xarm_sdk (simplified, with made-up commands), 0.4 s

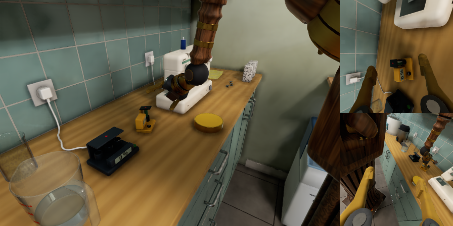R 347 -88 310, -36 85 -38, 92 40 3, 100. L 521 432 123, 62 48 -63, -7 -76 -65, 100. Camera -139 477 416, 87 -10 -48, -12 -99 -1
right.set_servo_cartesian([346.9, -87.9, 310.2, 175.6, -67.6, 117.6])
right.set_gripper_position(850)
left.set_servo_cartesian([521.3, 431.8, 123.3, -134.2, -25.8, -29.4])
left.set_gripper_position(850)

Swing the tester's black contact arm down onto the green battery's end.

right.set_servo_cartesian([346.8, -87.5, 310.2, 175.6, -67.5, 117.5])
left.set_servo_cartesian([519.3, 425.3, 148.9, -134.3, -25.8, -29.4])
